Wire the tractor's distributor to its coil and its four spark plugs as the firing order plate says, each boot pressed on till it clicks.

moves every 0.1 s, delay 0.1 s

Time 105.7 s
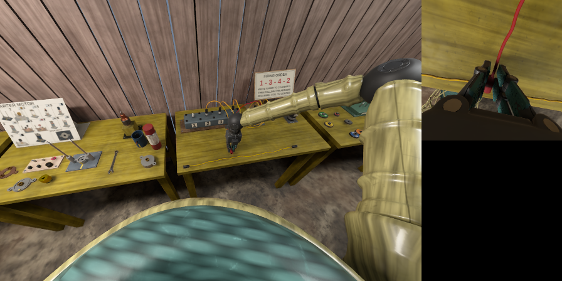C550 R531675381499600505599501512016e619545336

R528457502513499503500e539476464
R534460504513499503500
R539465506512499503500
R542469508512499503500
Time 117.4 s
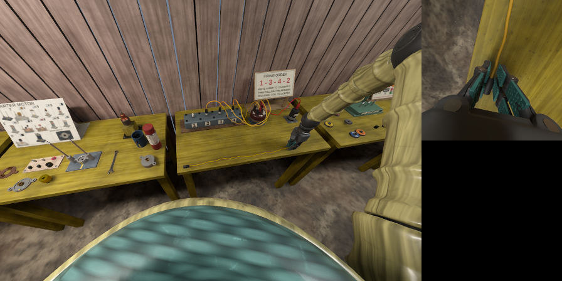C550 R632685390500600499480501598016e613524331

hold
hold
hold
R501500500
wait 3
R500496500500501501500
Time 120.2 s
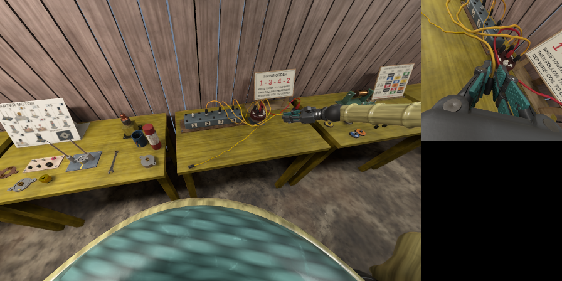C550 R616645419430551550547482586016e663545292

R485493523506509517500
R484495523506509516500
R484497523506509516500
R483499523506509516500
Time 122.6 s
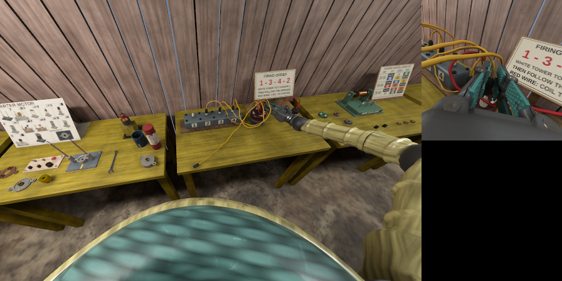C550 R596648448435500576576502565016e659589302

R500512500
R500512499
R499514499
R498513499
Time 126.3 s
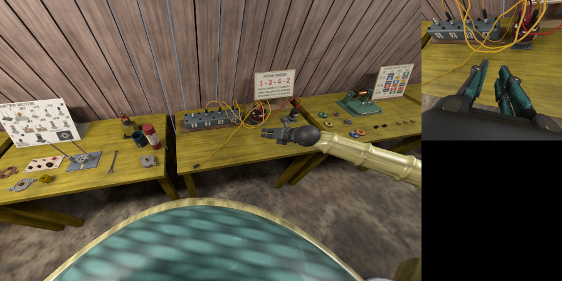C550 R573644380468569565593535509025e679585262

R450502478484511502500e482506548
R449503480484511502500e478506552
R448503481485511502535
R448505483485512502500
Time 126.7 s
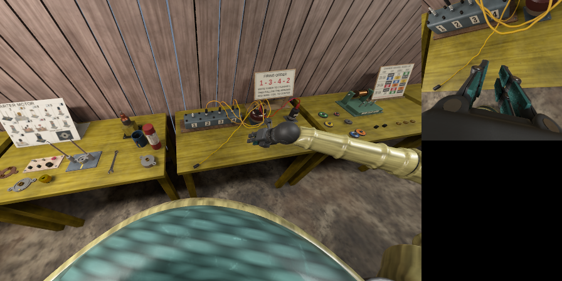C550 R552644370475582552591538485025e672587281

R448506484485512502500
R448507485486512502500e459510555
R449508487487513501500e458512552
R449510488487514501500e453513550
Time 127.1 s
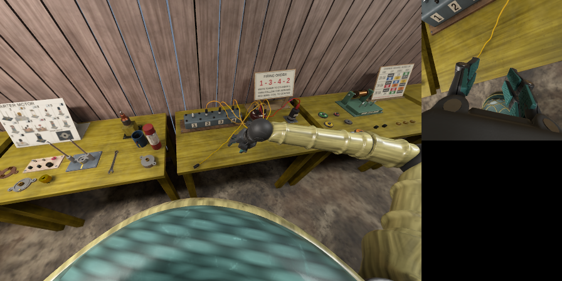C550 R530647362480591537585534460060e657590306

R449512489487514500500e449513548
R449515491487514499500e448515544
R450517493488514499500e446516539
R452520495489514498500e445518534
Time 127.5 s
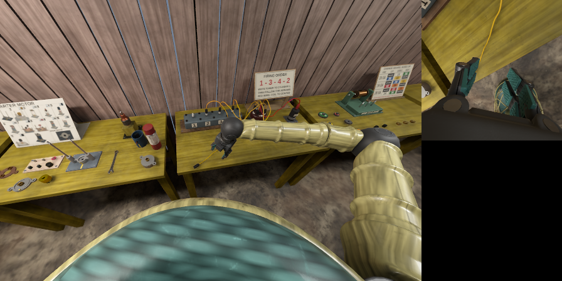C550 R508652358487597522574524437060e635596327

R455523497489514496500e445519530
R460528500489514496500e449521523
R467528503491512496500e456518517
R478522503494509496500e470515510
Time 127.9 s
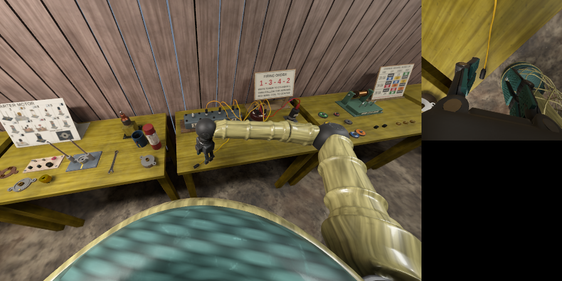C550 R489663357496600506559508419060e611604340

R487515502496505498500e482510505
R495507501498502499500
hold
R500500500
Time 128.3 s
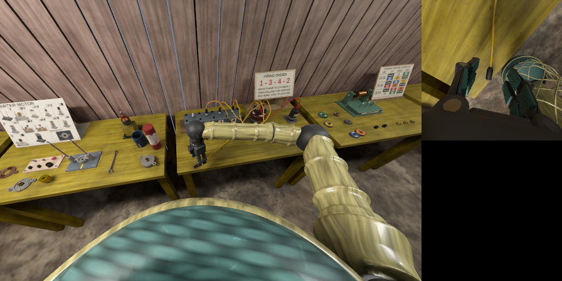C550 R482670358500600499551499414060e601609343

hold
R500501500500500500468
R499506500500498500500
R499512500500495500500
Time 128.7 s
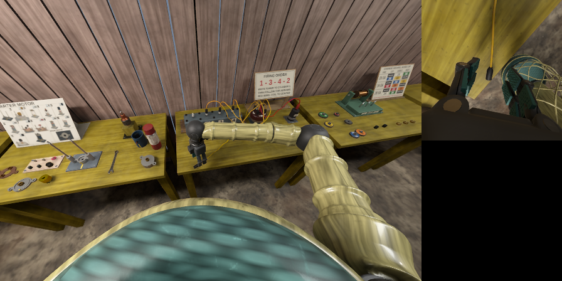C550 R482671358500600499551499414054e601609343

R498520500500493500500
R497524500500492501500
R498523500500494501500
R500518500500496500500e499511497
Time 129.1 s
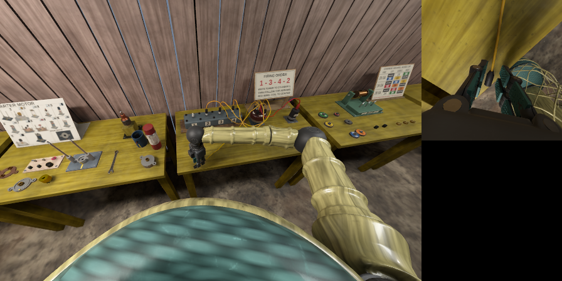C550 R481680358500600499560499420028e600612343

R500512500
R500508500
hold
hold
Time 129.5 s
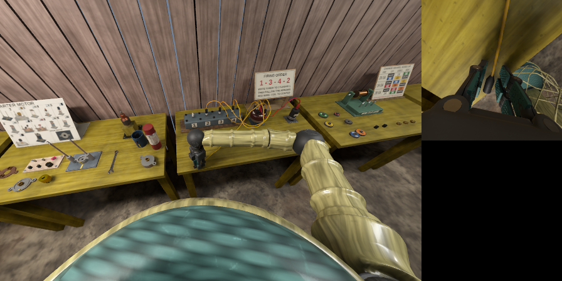C550 R481684358500600499562499422028e600615342

R500501500500500500472
hold
hold
hold
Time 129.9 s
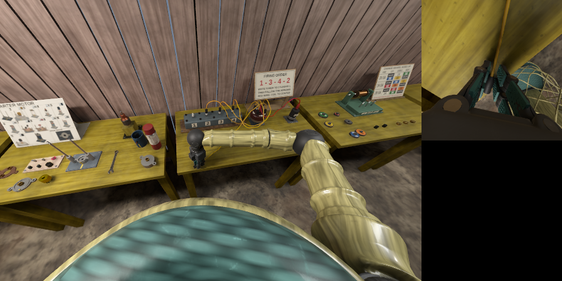C550 R481684358500600499562500422017e600615342

R500500499
hold
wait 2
R500496500501500500500
R499490501502499499500
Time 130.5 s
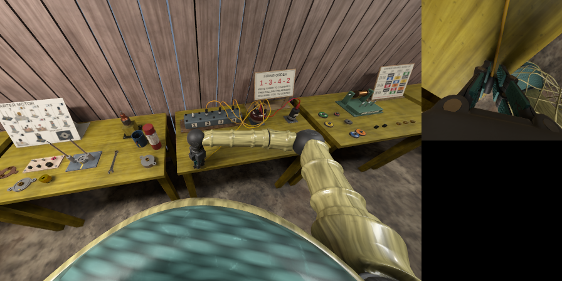C550 R481684358500600499562499422016e600615342

R499480503506497497500
R498473505510495495500
R497468509513494494500
R497467513515493493500
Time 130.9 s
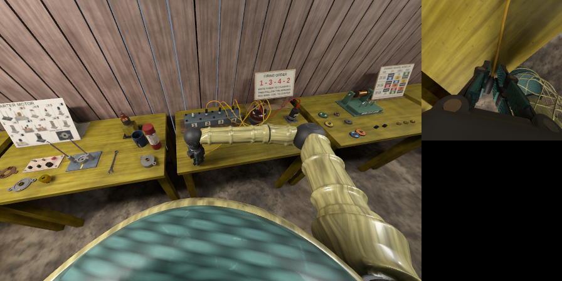C550 R481675360505599511566505425016e599608345

R496469518516492493500e485471511
R494472521516492492500
R494474524516492492500
R493475527516492493500
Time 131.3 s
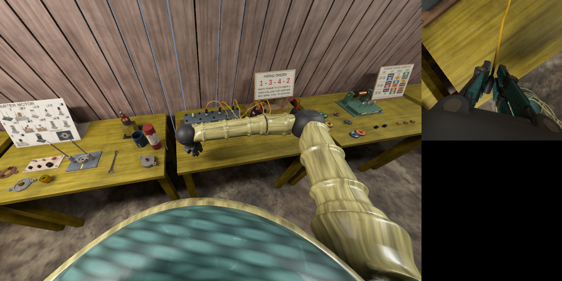C550 R479662368512593535576514436016e592595350

R493478528516492493500
R492480529517492493500
R492482531517492493500
R492483532516491493500
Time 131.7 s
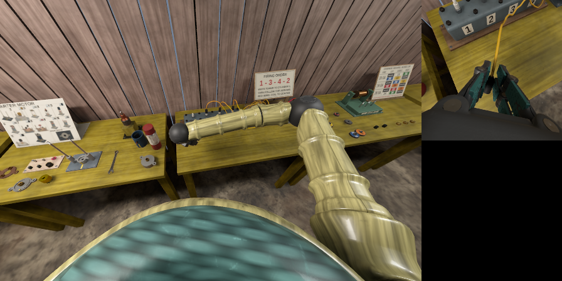C550 R476653381516580558585519450016e585583353

R492485533516492493500
R492487533516492493500
R493489534517492493500
R493490534517491493500
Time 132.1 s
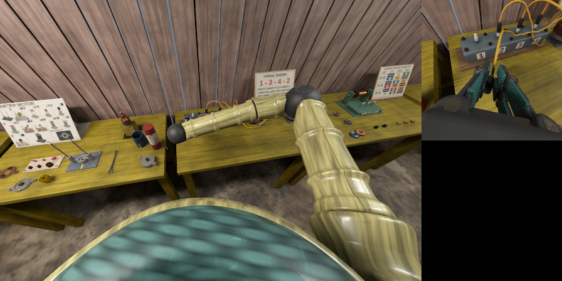C550 R472647396516562577592520466016e578573355

R493492534516491493500
R493492535516492493500
R493495535516492493500
R493496535516492493500
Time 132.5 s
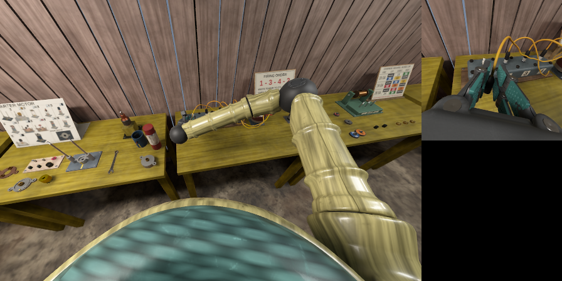C550 R469643411511539591597516482016e572568356

R494498534517491493500
R495500534516491493500
R496502535515492493500
R496503534514493494500e486503501
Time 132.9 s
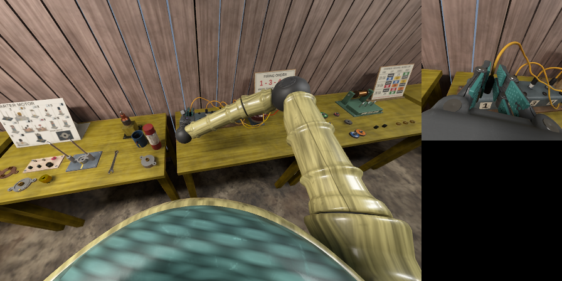C550 R467642427501515599600507497016e566567356

R497506532511494496500
R498507529507496497500
R500506522
R500504514
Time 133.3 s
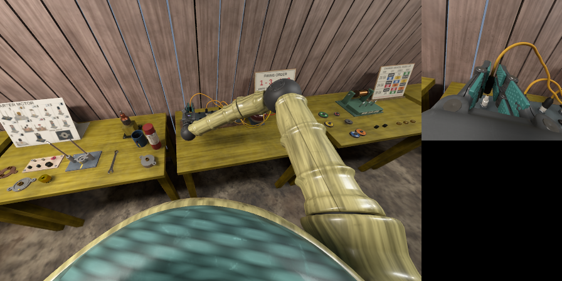C550 R465644440495501600600501505016e561569357

R500503506
hold
hold
hold
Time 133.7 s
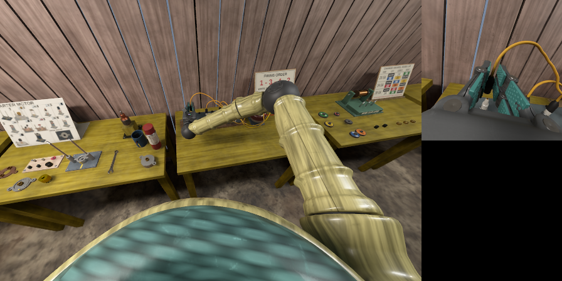C550 R465645443495501600600501505016e560570357

R500500500
hold
R500501500
R502504500
R503507500
R504510500
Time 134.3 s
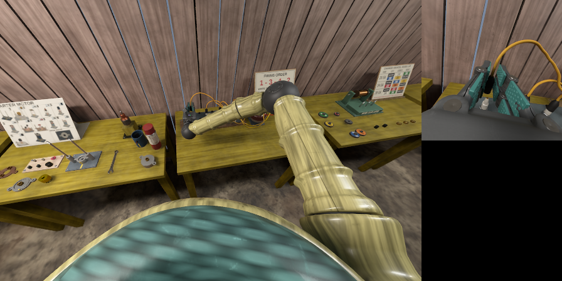C550 R466646443495501600600501505016e560571357

R503512500
R501512500
R500511499
R500513499
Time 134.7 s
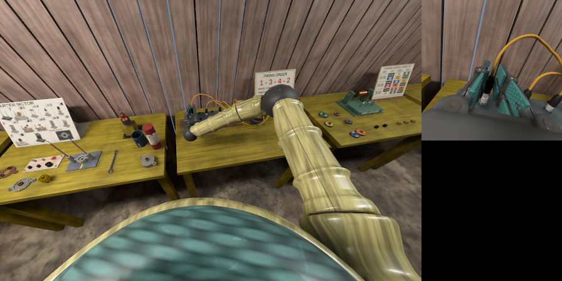C550 R467651443495501600600501505016e560575357

R499516499
R499514499
R499512499e496503500
hold
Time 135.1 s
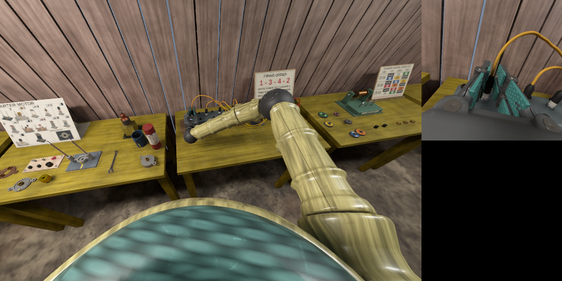C550 R467654443495499600600501505016e559578358

hold
hold
R500505500
R500499501
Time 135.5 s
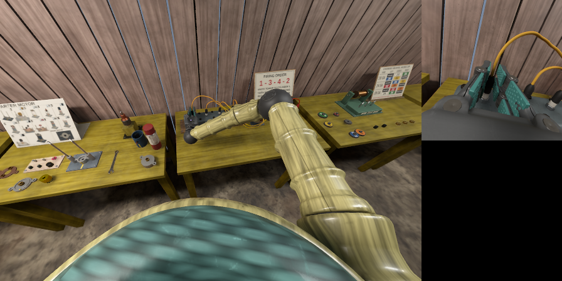C550 R467654443495498600600501505016e558578358

R500498501
R500498500
hold
hold
R500498500500500500510
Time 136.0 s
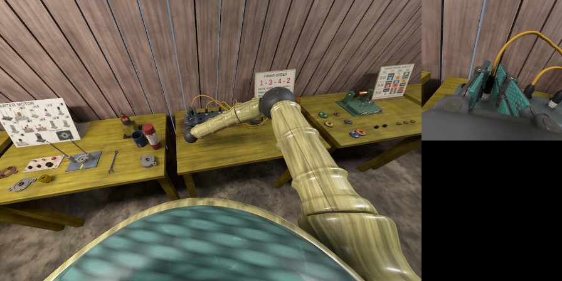C550 R467654443495501600600501505016e559576357

R500498500500500500509
hold
hold
R500501497
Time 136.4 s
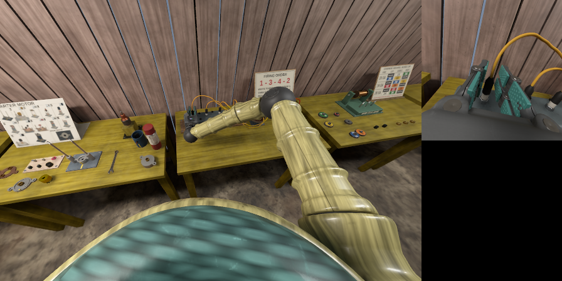C550 R467653443495501600600501505025e559576357

R500500491
R501498481500500500540
R501497469500500500540
R502495459500500500540
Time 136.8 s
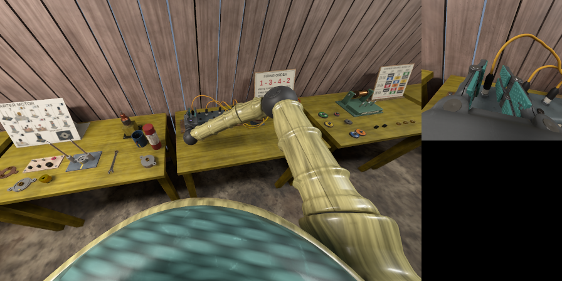C550 R468653437495502600600501505039e561575357

R502492453
R502489451
R502487451e503489501
R502488459e500489499
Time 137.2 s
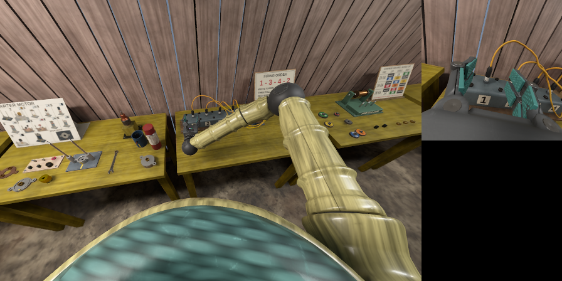C550 R468649416494502600600501506070e565572357

R501492473e499494500
R501496485
R501496495
hold
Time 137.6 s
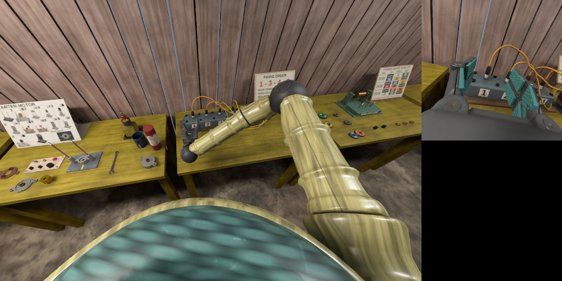C550 R469648406494502600600501506070e565570356

hold
hold
hold
hold
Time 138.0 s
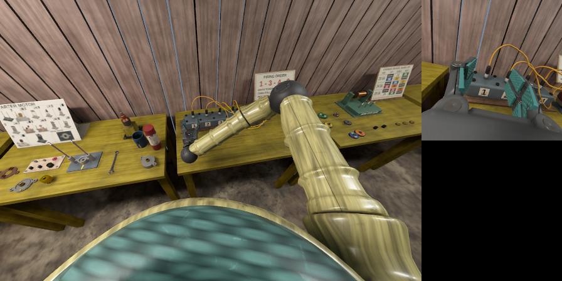C550 R469647406495502600600501505070e565570357

hold
hold
hold
hold
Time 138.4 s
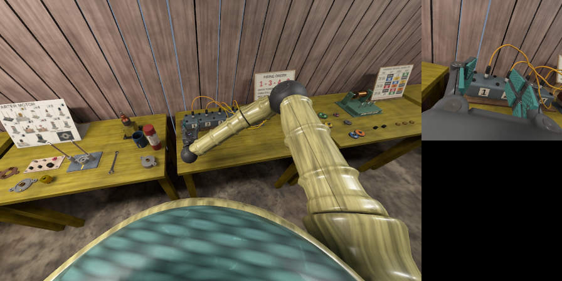C550 R469647406495502600600501505070e565570357

done
